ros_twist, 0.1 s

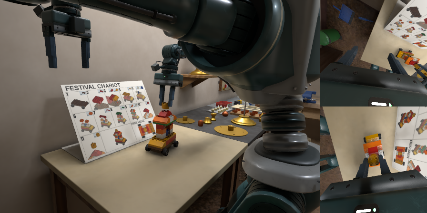R 375 -28 195, -4 17 -98, 98 19 0, 30. L 423 332 344, 1 0 -100, 19 -98 0, 88. Base. Camera -106 585 346, 63 -75 -21, -76 -64 3

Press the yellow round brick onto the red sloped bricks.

right_twist: {linear: {x: 0.000, y: 0.000, z: 0.000}, angular: {x: 0.00, y: 0.00, z: 0.00}}
right_gripper: {position: 0.000}
left_twist: {linear: {x: 0.000, y: 0.000, z: 0.000}, angular: {x: 0.00, y: 0.00, z: 0.00}}
left_gripper: {position: 0.088}
cmd_vel: {linear: {x: 0.000, y: 0.000}, angular: {z: 0.00}}
